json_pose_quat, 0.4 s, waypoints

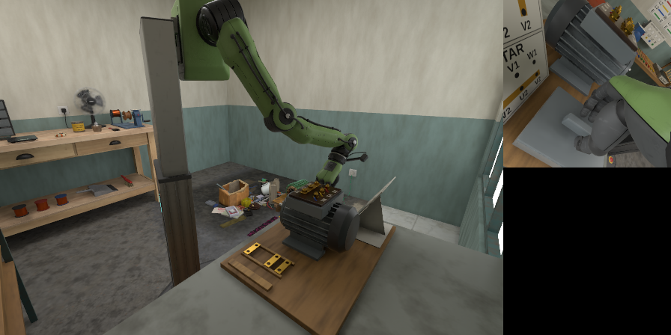R 394 -326 78, -3 10 -99, -94 -34 -1, 31, tips 15 23 124, 24 70 126, 6 70 125, -10 40 66. Base. Camera -195 -923 469, 40 86 -32, 90 -43 -1
{"arm": {"position": [0.394, -0.326, 0.078], "rotation": [0.036, -0.817, 0.574, 0.040], "gripper": 0.031, "thumb": [0.015, 0.023, 0.124], "index": [0.024, 0.070, 0.126], "middle": [0.006, 0.070, 0.125], "ring": [-0.010, 0.040, 0.066]}, "base": [0.000, 0.000, 0.000]}

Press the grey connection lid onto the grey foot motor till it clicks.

{"arm": {"position": [0.393, -0.327, 0.068], "rotation": [0.038, -0.818, 0.572, 0.039]}, "base": [0.001, 0.000, 0.001]}
